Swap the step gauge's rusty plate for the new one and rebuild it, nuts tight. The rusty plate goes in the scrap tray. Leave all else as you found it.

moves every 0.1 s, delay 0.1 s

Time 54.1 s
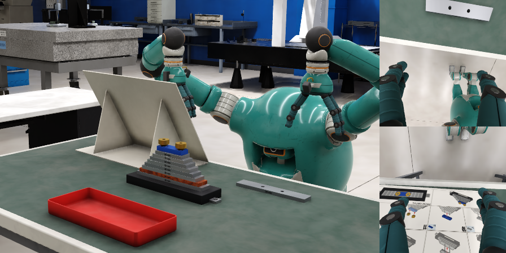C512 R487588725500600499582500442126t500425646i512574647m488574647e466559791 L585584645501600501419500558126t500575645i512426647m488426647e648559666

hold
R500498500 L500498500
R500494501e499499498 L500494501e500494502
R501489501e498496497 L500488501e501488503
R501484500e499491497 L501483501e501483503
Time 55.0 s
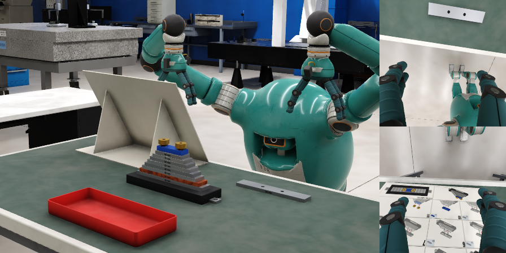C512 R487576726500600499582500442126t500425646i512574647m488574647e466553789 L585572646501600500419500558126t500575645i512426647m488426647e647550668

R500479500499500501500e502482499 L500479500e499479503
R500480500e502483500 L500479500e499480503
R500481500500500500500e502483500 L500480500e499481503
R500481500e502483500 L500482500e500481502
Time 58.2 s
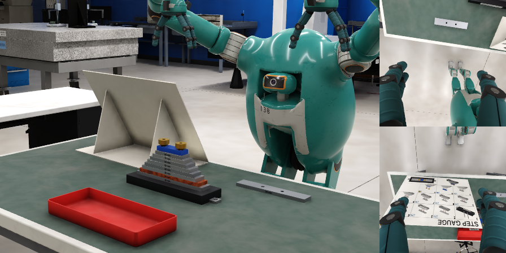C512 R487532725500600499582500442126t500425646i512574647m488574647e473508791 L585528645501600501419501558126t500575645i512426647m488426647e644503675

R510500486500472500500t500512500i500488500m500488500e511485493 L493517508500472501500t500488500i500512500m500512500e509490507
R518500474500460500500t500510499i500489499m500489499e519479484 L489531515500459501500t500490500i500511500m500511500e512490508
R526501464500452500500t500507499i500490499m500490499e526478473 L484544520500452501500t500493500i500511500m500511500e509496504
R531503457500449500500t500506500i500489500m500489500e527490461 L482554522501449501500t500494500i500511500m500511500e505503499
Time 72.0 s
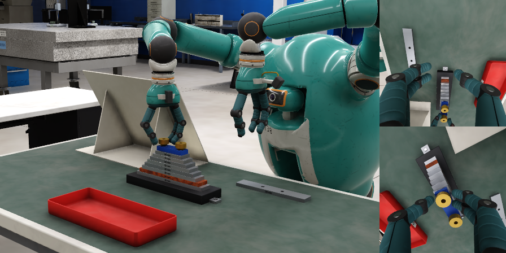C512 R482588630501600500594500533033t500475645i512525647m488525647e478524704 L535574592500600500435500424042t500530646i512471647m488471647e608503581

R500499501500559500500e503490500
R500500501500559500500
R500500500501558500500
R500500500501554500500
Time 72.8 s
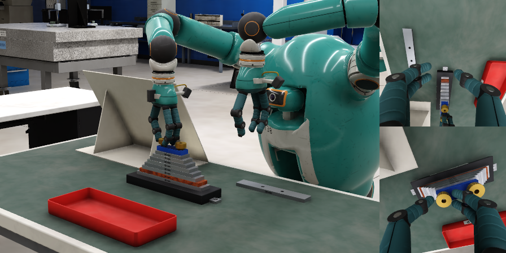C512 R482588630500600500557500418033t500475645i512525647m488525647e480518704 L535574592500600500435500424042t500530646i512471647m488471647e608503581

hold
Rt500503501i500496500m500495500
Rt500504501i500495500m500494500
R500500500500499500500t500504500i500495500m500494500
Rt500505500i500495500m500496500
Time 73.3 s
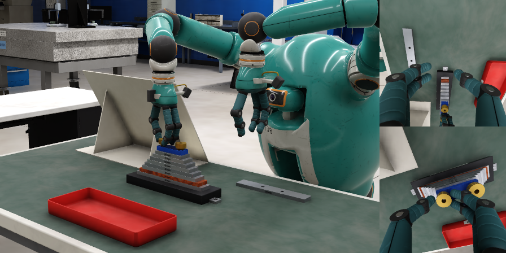C512 R483588630500600500557500418026t500478646i512521647m488520647e480518704 L535574592500600500435500424042t500530646i512471647m488471647e608503581

R500500500500498500500t500508497i500495498m500493497
R500500500500495500500t500516494i500489496m500487495
R500500500500489500500t500511496i500493498m500491497
R500499500500470500500t500510496i500494498m500491497
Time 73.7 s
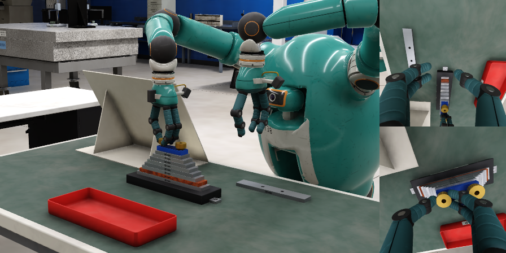C512 R483588630500600500562500422019t500482645i512517645m488518646e480518704 L535574592500600500435500424042t500530646i512471647m488471647e608503581

R499499499500452500500t500511496i500494498m500490497
R500499499500444500500t500508497i500495499m500492498
R500499499499442500500t500509496i500495498m500492497e498505500
R500499499499441500500t500510496i500494498m500491497
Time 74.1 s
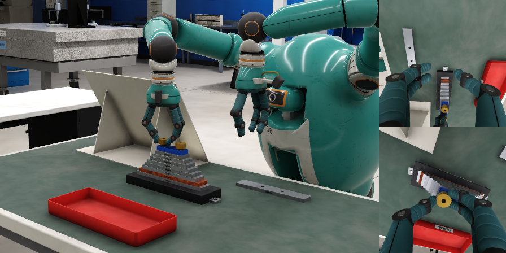C512 R482588630500600500598500481019t500482645i512517646m488518647e479521704 L535574592500600500435500424042t500530646i512471647m488471647e608503581

R501499499500441500500t500512495i500493497m500490496
R501500499500442500500i500492497m500489496
R501499499500441500500t500514495i500491497m500488496
R501499499499441500500t500515494m500487496
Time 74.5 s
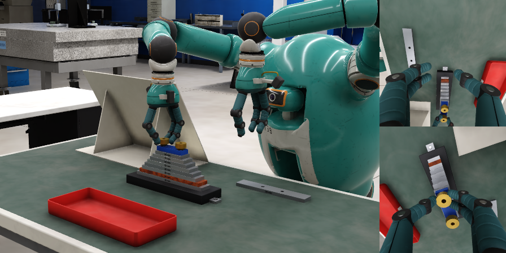C512 R482588630500600500577500564018t500482645i512517645m488518646e478524704 L535574592500600500435500424042t500530646i512471647m488471647e608503581

R502499500499441500500i500491497
R502499500500442500500
R502500500500442500500t500514495m500488496e500502499
R502499500500441500500
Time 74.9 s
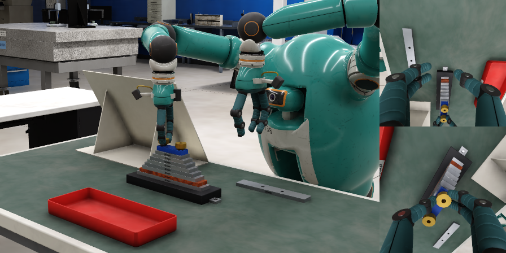C512 R483588629500600500500500600018t500482645i512516645m488518647e477527704 L535574592500600500435500424042t500530646i512471647m488471647e608503581

R502499501500441500500t500512495i500492498m500489496
R501500501500442500500i500493498
R501500501500441500500t500511496m500490497
R501499501500441500500t500510496i500494498m500491497
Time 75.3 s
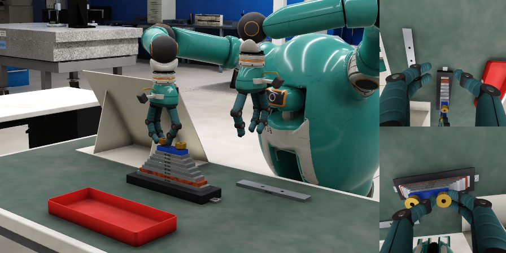C512 R483588629500600500423500564018t500482645i512517646m488518647e477529704 L535574592500600500435500424042t500530646i512471647m488471647e608503581

R501500501500442499500
R501500501500442499500t500509497i500495498
R500500502499441500500
R500500501499441500500m500491497e499501502
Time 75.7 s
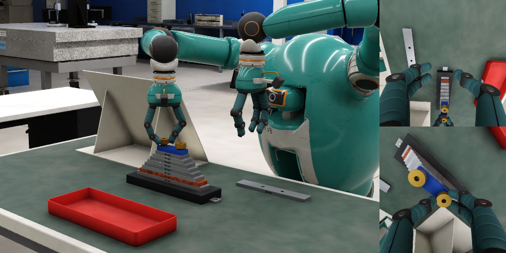C512 R483588630500600500402500481019t500482645i512517646m488518647e476532704 L535574592500600500435500424042t500530646i512471647m488471647e608503581

R500500501500442500500
R500500501500442500500
R499500501500445500500
R500499500500465500500
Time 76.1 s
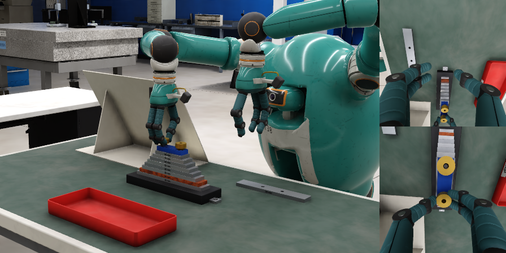C512 R483588630500600499452500412019t500482645i512517646m488518647e476533705 L535574592500600500435500424042t500530646i512471647m488471647e608503581

R500500500
hold
hold
Rt500505498i500497499m500495498
R500500500500502500500t500499500i500499500m500499500
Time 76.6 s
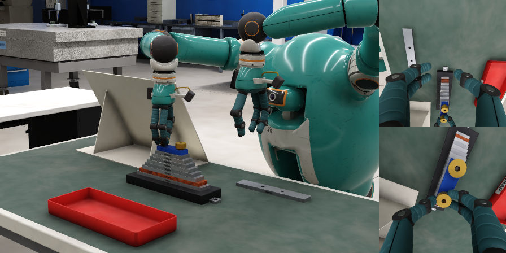C512 R483588630500600500470500404019t500482645i512517646m488518647e476534705 L535574592500600500435500424042t500530646i512471647m488471647e608503581

R500500500500505500500t500498500i500502500m500501500
R500500500500511500500t500497500i500503500m500503500
R500500500500529500500t500497500i500504500m500504500
R501499500500548500500t500496500i500505500m500505500
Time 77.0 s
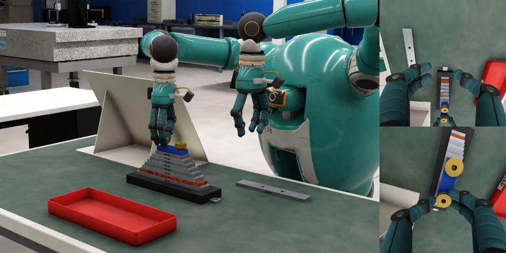C512 R483588630500600500457500410024t500479645i512519646m488521647e476534705 L535574592500600500435500424042t500530646i512471647m488471647e608503581

R501499500500557500500
R500500499500558500500t500497500i500503501m500502500e501493499
R500500499500559500500
R500500499500559500500
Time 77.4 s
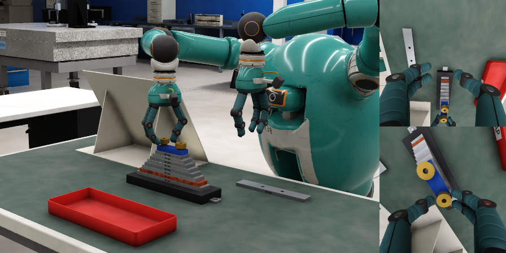C512 R483588630500600500404500472032t500475645i512524646m488525647e476532705 L535574592500600500435500424042t500530646i512471647m488471647e608503581

R500499500500558500500
R500501500500559499500
R499500499500559500500
R499500499501558500500e503492499
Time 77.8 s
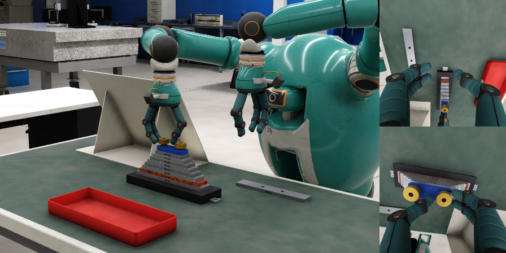C512 R483588630500600499418501557033t500474645i512524647m488525647e476530705 L535574592499600500435500424042t500530646i512471647m488471647e608503581

R500500499500558500500
R499500500500559500500
R499500500500559500500
R499499500500558500500
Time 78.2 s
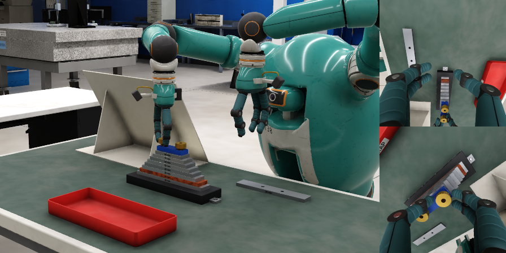C512 R483588630500600500491500600033t500474645i512524647m488525647e477527704 L535574592500600500435500424042t500530646i512471647m488471647e608503581

R499500500501558500500
R499500501501559500500
R500500500500559500500e502492500
R499500501500558500500
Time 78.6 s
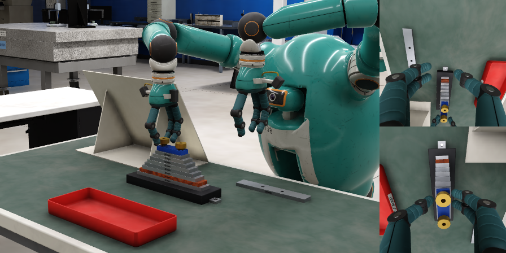C512 R482588630500600500572500570033t500474645i512524647m488525647e478525704 L535574592500600500435500424042t500530646i512471647m488471647e608503581

R499500501500558500500
R500499501500559500500
R501500501501559500500
R501500501500558500500e504490499
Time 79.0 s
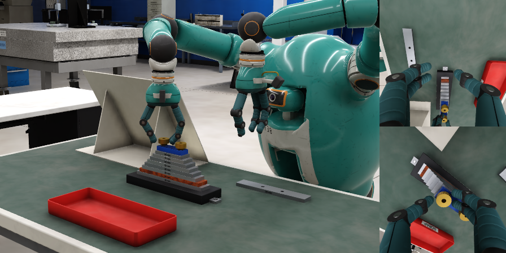C512 R482587630500600500599500489033t500474645i512524647m488525647e479522705 L535574592499600500435500424042t500530646i512471647m488471647e608503581

R500500500500558500500
R500500500500555500500
R500501501500534500500
R500499500500512500500
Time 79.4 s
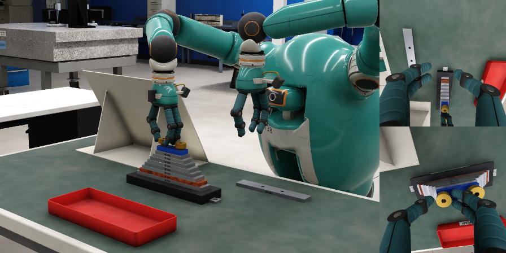C512 R483588630500600500561500420033t500474645i512524647m488525647e480518704 L535574592500600500435500424042t500530646i512471647m488471647e608503581

hold
hold
R500500500500499500500t500504500i500495500m500495500
Rm500494500
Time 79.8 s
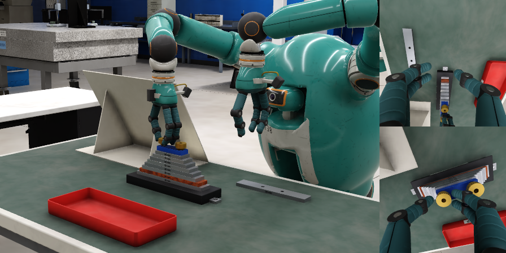C512 R482587630500600500557500418033t500474645i512524647m488524647e480518704 L535574592500600500435500424042t500530646i512471647m488471647e608503581

R500500500500499500500t500505500i500494500m500494500
R500500500500498500500t500504500
R500500500500495500500t500508498i500493498m500493498
R500500500500489500500t500516494i500487495m500487495
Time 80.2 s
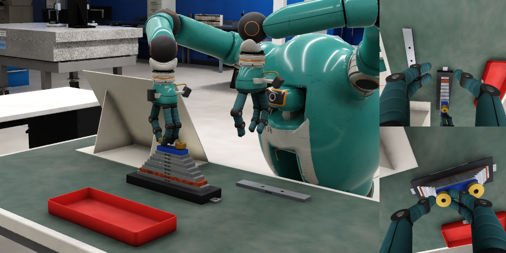C512 R482587630500600500559500419022t500480645i512519647m488519647e480518704 L535574592500600500435500424042t500530646i512471647m488471647e608503581

R500500500500470500500t500517493i500486495m500486495
R500500500500452500500t500515494m500488496
R500500500500444500500t500514495i500488496m500489497
R500500500500442500500t500511496i500490497m500491497
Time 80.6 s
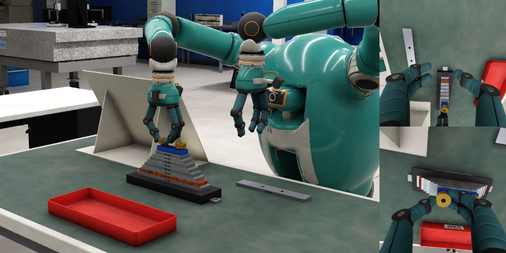C512 R482588630500600500592500460018t500481645i512517646m488516646e480520704 L535574592500600500435500424042t500530646i512471647m488471647e608503581

R500500500500441500500t500512496i500489497
R500500500500441500500t500511496i500490497m500492497e499503499
R500500500500441500500t500510496i500491497
R500500500500442500500t500510497i500492497m500493498
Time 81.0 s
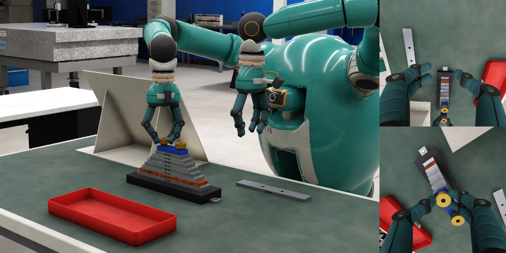C512 R482587630500600500589500545019t500481645i512517647m488516646e479523704 L535574592500600500435500424042t500530646i512471647m488471647e608503581

R501500500500442500500t500509497m500494498
R501500500499441500500
R501500500499441500500t500509497i500493498m500495498
R501500500500442500500t500508497
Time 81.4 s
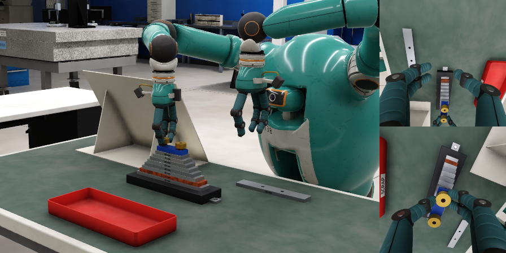C512 R483587630500600499521501598019t500481645i512517646m488516646e478526704 L535574592499600500435500424042t500530646i512471647m488471647e608503581

R501500500500442500500
R501500500500441500500
R501500500500441500500
R501500500500441500500e500501500
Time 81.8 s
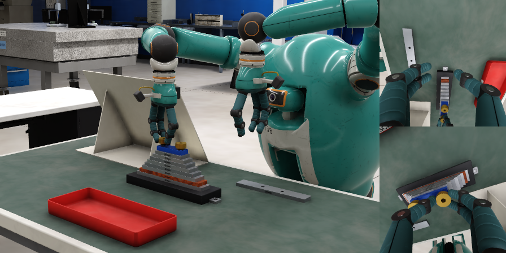C512 R483587630500600500438500579019t500481645i512517647m488516646e477529704 L535574592500600500435500424042t500530646i512471647m488471647e608503581

R501500500499442499500
R501500501499442499500t500509497i500492497m500494498
R501500501500441500500i500491497m500493498
R500500501500441500500
